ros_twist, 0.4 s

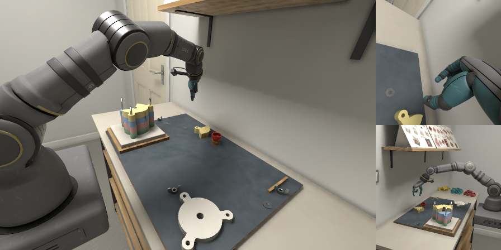R 629 220 181, 4 -4 -100, 70 71 0, 21, tips 13 16 104, 12 63 106, 5 37 62. Base. Camera 169 -379 409, 53 72 -45, 82 -57 5

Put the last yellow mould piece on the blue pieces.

twist: {linear: {x: 0.016, y: -0.100, z: -0.204}, angular: {x: 0.10, y: 0.07, z: -0.54}}
gripper: {position: 0.021}
thumb: {thumb_x: 0.000, thumb_y: 0.000, thumb_z: 0.000}
index: {index_x: 0.000, index_y: 0.000, index_z: 0.000}
middle: {middle_x: 0.000, middle_y: 0.000, middle_z: 0.000}
cmd_vel: {linear: {x: 0.000, y: 0.000}, angular: {z: 0.000}}
